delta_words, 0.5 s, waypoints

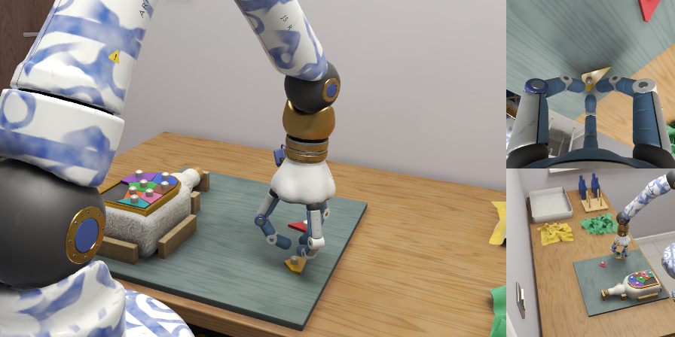R 85 415 735, -1 100 0, 98 1 -19, 19, tips 0 -17 132, 15 9 133, -15 9 132. Base. Camera 456, 2 36 93, 100 -5 0

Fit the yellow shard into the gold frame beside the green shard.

R left 2 down 24 away 1 tipaway 0t500500500i500500500m500500500 B500500500
